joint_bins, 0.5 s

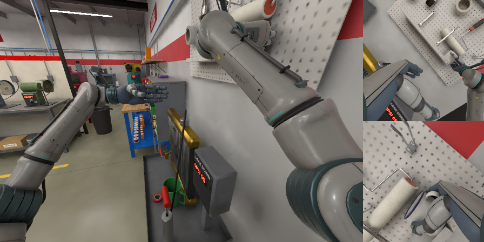R joints 136 -7 78 25 10 94 -61, 677 -107 918, 99 -7 8, -7 -100 5, 74, tips 15 7 122, 20 97 121, 4 95 123, -13 95 119, -28 90 104. L joints 101 55 117 67 -4 -80 63, 561 192 741, -33 -94 0, -94 33 1, 93, tips 15 9 122, 21 -104 119, 4 -105 123, -13 -106 120, -28 -102 98. Torso joints 832. Head 11 23. Camera 142 18 821, 90 18 -39, 19 -98 0

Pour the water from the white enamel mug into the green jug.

144 163 122 191 126 153 131 163 128 128 128 128 128 128 128 128 128 128 128 128 128 128 128 128 128 128 128 128 128 128 255 128 128 128 128 128 128 128 128 128 128 128 128 128 128 128 128 128 128
